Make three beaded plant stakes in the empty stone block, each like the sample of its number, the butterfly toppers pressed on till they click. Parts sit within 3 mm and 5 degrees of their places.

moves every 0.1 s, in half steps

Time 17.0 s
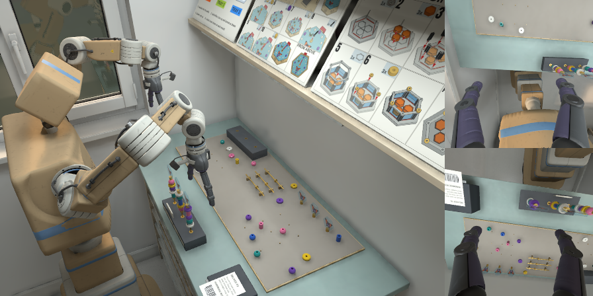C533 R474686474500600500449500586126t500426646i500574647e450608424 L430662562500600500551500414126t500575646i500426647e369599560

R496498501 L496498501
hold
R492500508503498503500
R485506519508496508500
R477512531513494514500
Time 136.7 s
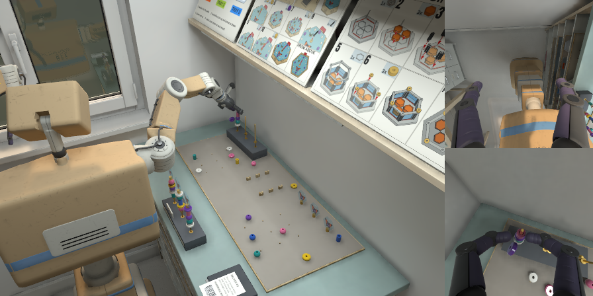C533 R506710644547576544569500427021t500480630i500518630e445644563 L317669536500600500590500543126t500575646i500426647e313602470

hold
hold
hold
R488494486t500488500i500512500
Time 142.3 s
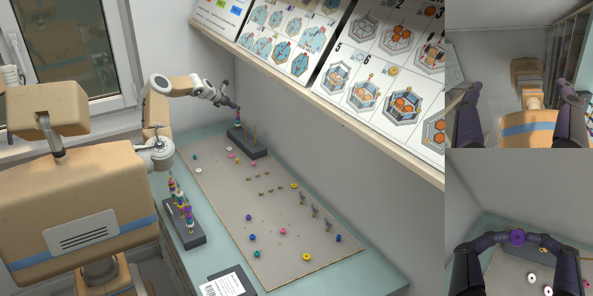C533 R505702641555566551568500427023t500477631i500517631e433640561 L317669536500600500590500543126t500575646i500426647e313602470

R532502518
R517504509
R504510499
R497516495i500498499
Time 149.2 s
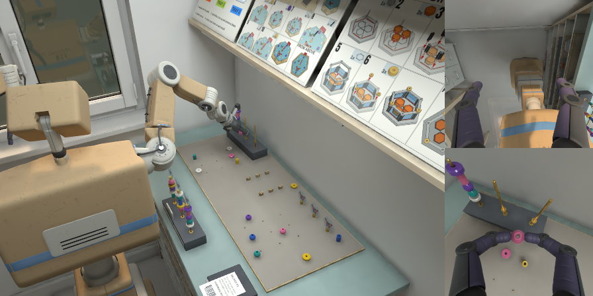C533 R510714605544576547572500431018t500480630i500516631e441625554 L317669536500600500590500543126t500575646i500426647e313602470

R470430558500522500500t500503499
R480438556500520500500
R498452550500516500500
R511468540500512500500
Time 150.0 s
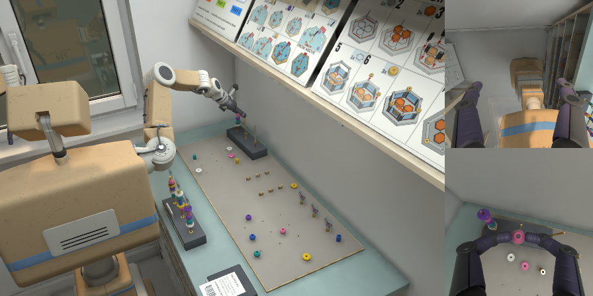C533 R510702621552576539560500420018t500481630i500516631e437626554 L317669536500600500590500543126t500575646i500426647e313602470

hold
Ri500497499
Rt500502499
Rt500503499i500496498
hold
R498496498
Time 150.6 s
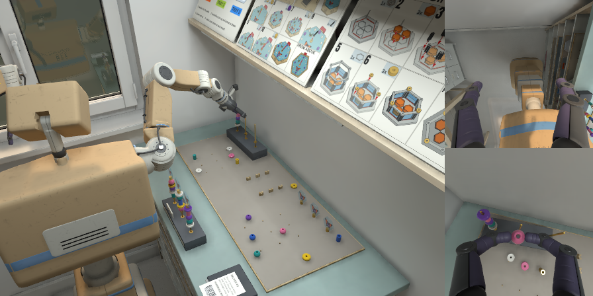C533 R510702620552576539560500420018t500481630i500516631e437626554 L317669536500600500590500543126t500575646i500426647e313602470

R500496498t500502499
R514496502
R525498508
R529500511
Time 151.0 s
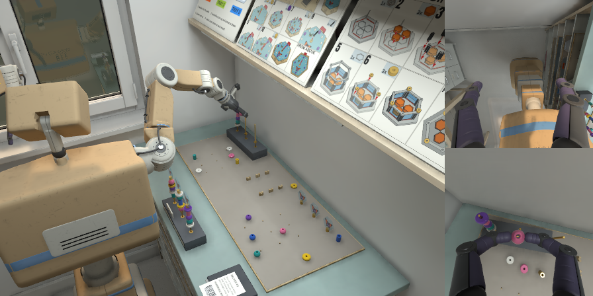C533 R513702622552576539560500420018t500481630i500516630e440628555 L317669536500600500590500543126t500575646i500426647e313602470

R525502508
R514506502
R502510498e513508504
R496516497e509510506
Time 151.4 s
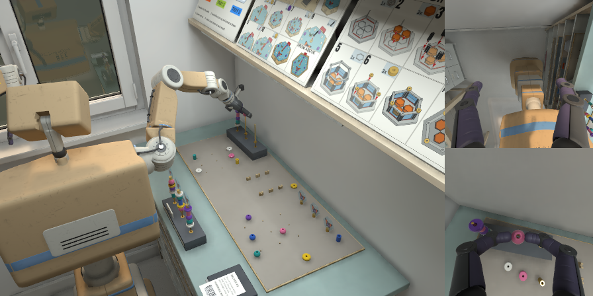C533 R517704623552576539560500420018t500481630i500516630e444630556 L317669536500600500590500543126t500575646i500426647e313602470

R498524498e506520511
R500538498
R500550500
R498558500
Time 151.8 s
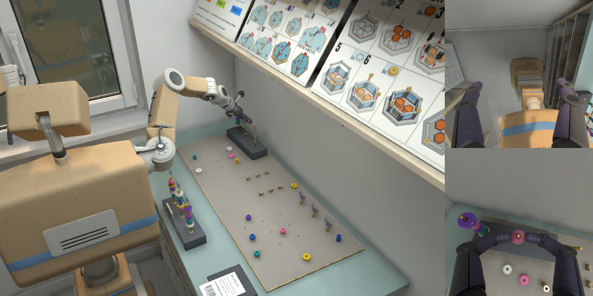C533 R517713624552576539560500420018t500481630i500516630e444635559 L317669536500600500590500543126t500575646i500426647e313602470

R498558500
R500552500
R500542498
R498528498
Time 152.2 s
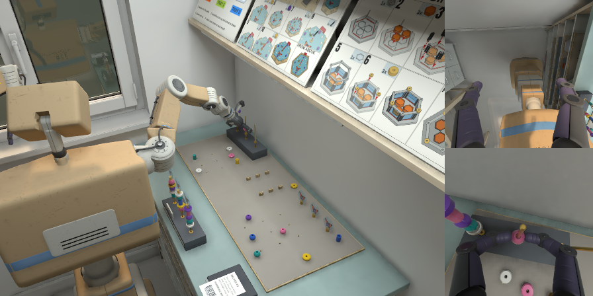C533 R517725625552576539560500420018t500481630i500516630e445643562 L317669536500600500590500543126t500575646i500426647e313602470

R498516498
R498506498500500502500
hold
hold
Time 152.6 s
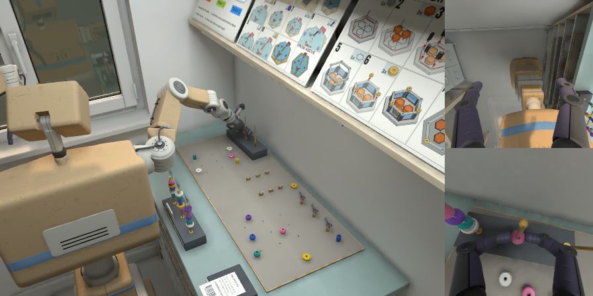C533 R517728625551577538560500420018t500481630i500516630e446645563 L317669536500600500590500543126t500575646i500426647e313602470

hold
Ri500497499
Rt500501500i500499500
Rt500499500i500501500
Rt500496500i500503500
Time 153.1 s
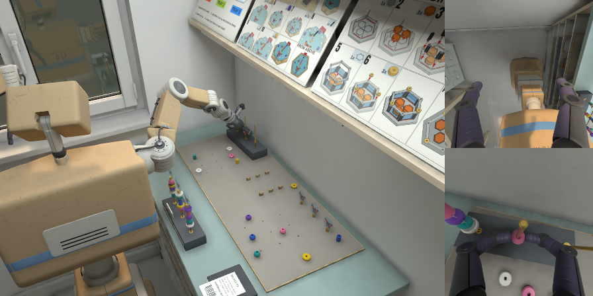C533 R517728625551577538560500420019t500481630i500516631e446645563 L317669536500600500590500543126t500575646i500426647e313602470

Rt500494501i500505500
Rt500485502i500517500
Rt500489500i500514500
Rt500494499
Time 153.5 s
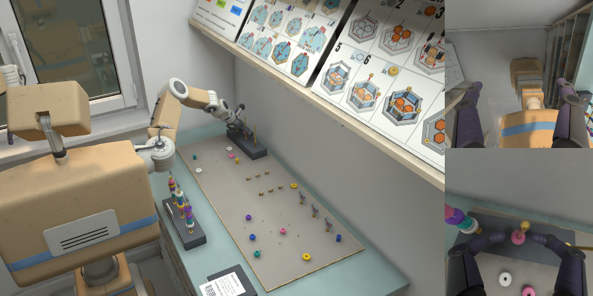C533 R517728625551577538560500420039t500470631i500526631e446645563 L317669536500600500590500543126t500575646i500426647e313602470

R497494495
R486486487i500501500
R474476475
R469472454500502498500e466460486
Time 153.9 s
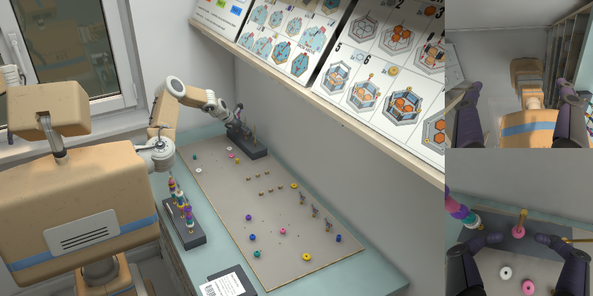C533 R515727623551577539560500420048t500467630i500532631e442642562 L317669536500600500590500543126t500575646i500426647e313602470

R474474437500506498500e464460484
R493484422502508498500e472472487
R511496413502510498500e483482491
R524504407501512496500e497486493
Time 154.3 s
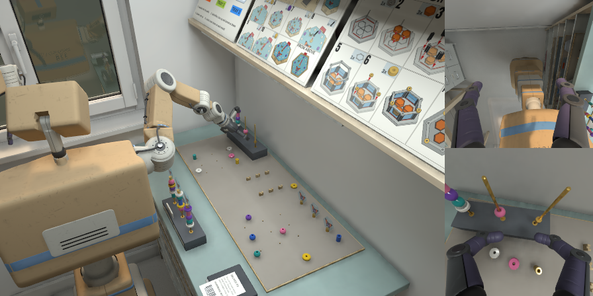C533 R512723609554575538557500418048t500467630i500532631e436634558 L316669536500600500590500543126t500575646i500426647e313602470

R533506402501512496500
R539508401503514496500
R543508404503514496500
R546508406501514496500e534508504
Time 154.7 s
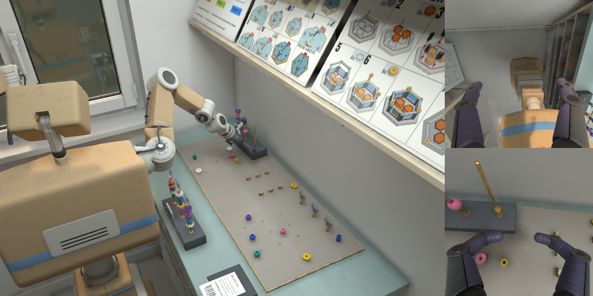C533 R520725585560573533548501412048t500467630i500532631e440633558 L317669536500600500590500543126t500575646i500426647e313602470

R552508411501514496500e544508503
R559510413501514496500e554514505
R565510418501512496500e560518504
R570508423501512494500e567522499
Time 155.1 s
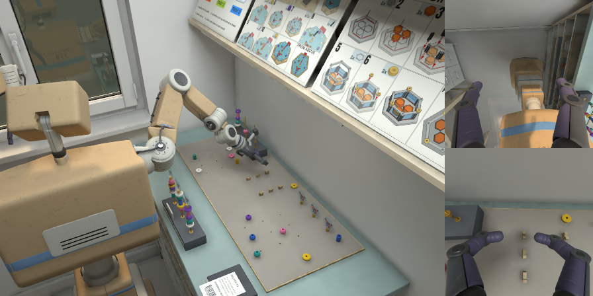C533 R531728569564572528540500408048t500467630i500532631e452635558 L317669536500600500590500543126t500575646i500426647e313602471

R575508430503514494500
R577508438503514496500
R579510438501512496500
R575514444501512494500e565532487
